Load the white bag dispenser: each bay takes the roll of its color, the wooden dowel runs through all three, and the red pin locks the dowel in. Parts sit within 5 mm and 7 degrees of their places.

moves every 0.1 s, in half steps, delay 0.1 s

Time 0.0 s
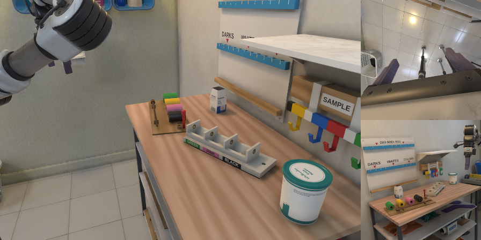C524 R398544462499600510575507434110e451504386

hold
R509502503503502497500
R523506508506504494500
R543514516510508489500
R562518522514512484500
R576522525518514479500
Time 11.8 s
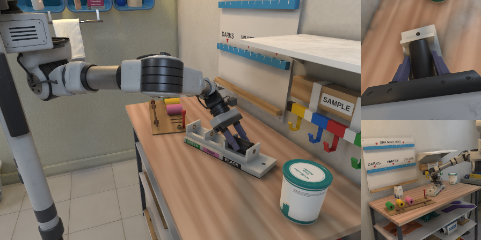C524 R551609437547573450427501431049e489534390

hold
hold
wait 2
R494482506
R488462515500498500500
R475446534500492500500
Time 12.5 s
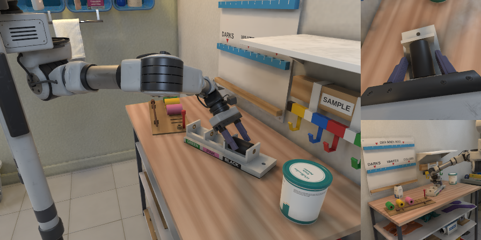C524 R550607438548573451428501431064e489534390

R465444551500488500500
R455450567500484500500
R450460575500480500503
R445470582500478500500
R442476585500478500500
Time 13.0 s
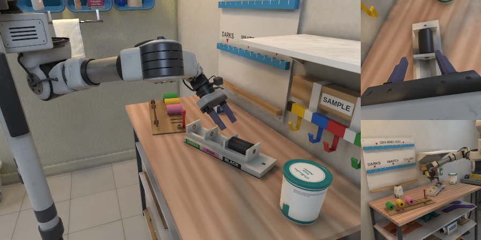C524 R540594453554573458438501422065e489527394

R440482589500476500500
R440488591500474500500e515486554
R440492591500474500500
R437494592500474500500
R436496594500474500503
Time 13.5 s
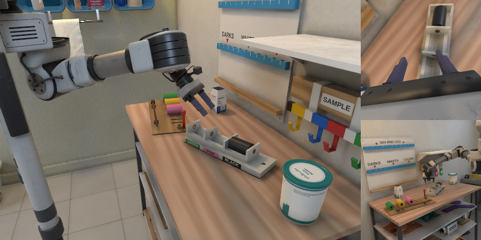C524 R524591476562572470456501410067e493523406

R436498596500474500500
R436500594500474500500
R436502594500472500505
R438504595500472500500
R438504595500474500500
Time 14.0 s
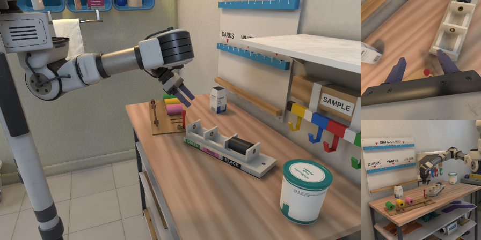C524 R508590500568572485478501402072e496524425

R439506593500474500500
R440508591500474500500
R440514589500474500500
R443518588500474500503
R448526585500476500500
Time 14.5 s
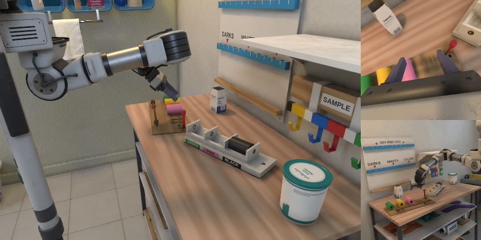C524 R493593524569572501501500400072e494527446

R456532576500478500500
R473536552502484501500
R488532528
R498520512502496501500
R499508504500498500500
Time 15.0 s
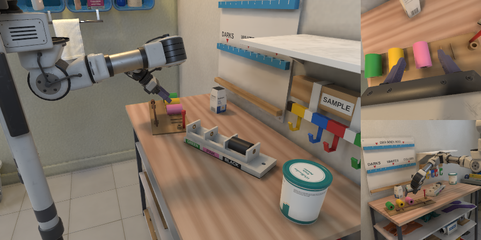C524 R485600538569572510514501401075e491532459

hold
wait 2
R512516502
R522534504500500500495
R528548504
R526550503499500502492
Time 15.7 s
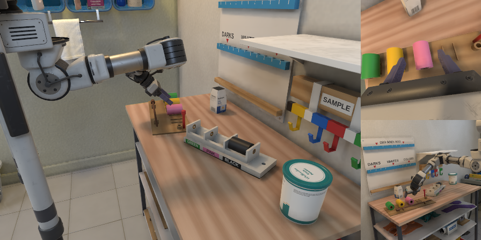C524 R487604538569572511515501401075e491534460

R522544504
R516536502
R508522501
hold
hold
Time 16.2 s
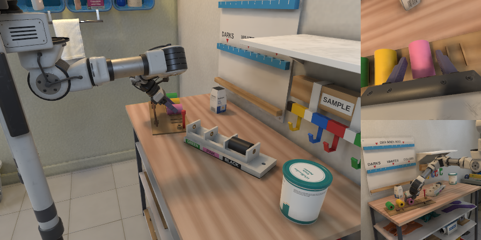C524 R492614539568572510515500401067e492540459

R500498500500500500476
hold
R500500500
hold
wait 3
R501478498
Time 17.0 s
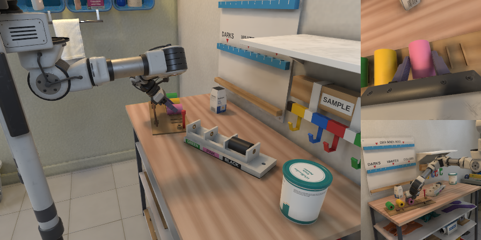C524 R492614539568572510515500401049e492540459

R502456494500502500500e501470492
R511430483500506500500e503454480
R518418468500510500500
R529418449500516500500
R538430431501524498500
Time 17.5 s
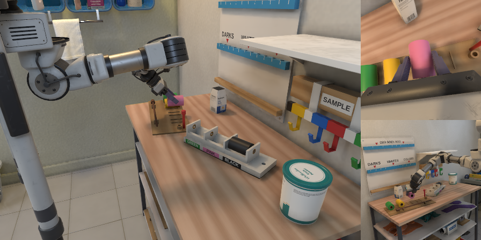C524 R495599534569572507510501401049e493532455

R545444416501528498500
R548456409500530500500
R552470402500532500500
R554480398498534499500
R554488396498534499500
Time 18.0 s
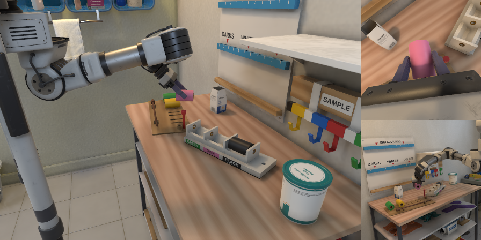C524 R506588512568572490485501401049e495524438

R555492394500536500500
R556498392500536500500
R554500392500534500500
R553504394500534500500e489490430
R552506397500534500500e482468443
